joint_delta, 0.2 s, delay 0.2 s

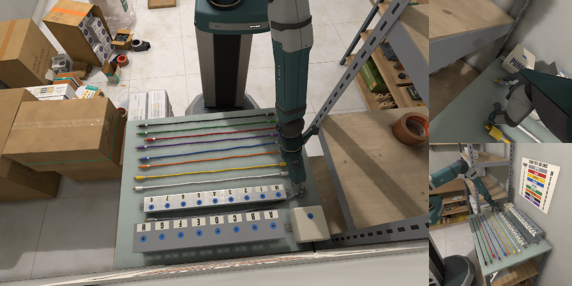R joints -21 63 91 -5 17, 618 245 18, -13 13 -98, 98 14 -12, 40, tips 17 26 106, 23 120 118, 6 44 74. Torso joints 707. Base. Camera 884 -10 827, -44 -3 -90, -1 100 -3

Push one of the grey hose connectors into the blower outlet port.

R502488476537498501t500500500i500502499m500500500 B500500500
